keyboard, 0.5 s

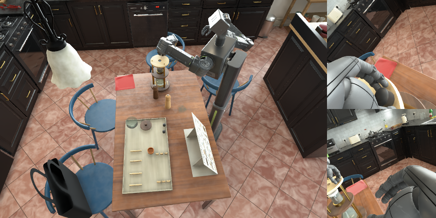R 377 1068 1620, -53 50 -68, -79 0 62, 27, tips 13 20 105, 18 59 106, 3 59 106, -11 60 102, -23 61 92. L -11 1168 1454, 2 100 0, 97 -2 -24, 30, tips 13 -18 104, 20 -60 105, 6 -61 105, -8 -35 53, -18 -33 49. Base. Camera 1516, 0 81 58, 100 0 0

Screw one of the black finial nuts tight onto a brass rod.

L> r1 q18 j1 x1 ring 0 1 1 little 0 0 2
